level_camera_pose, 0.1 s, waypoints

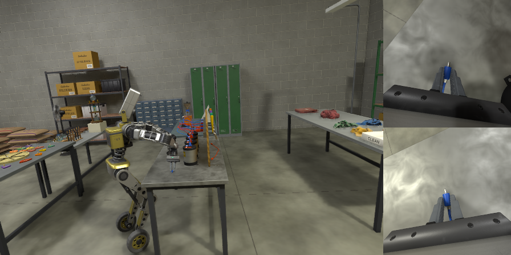R -220 743 1778, -12 87 -49, -97 0 24, 16. L -262 743 2280, -12 86 49, 97 0 24, 16. Base. Camera 1500, -2 21 98, 100 7 0
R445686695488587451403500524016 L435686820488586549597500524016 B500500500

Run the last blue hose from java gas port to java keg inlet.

R445686695488587451403500524000 L435686820488586549597500523000
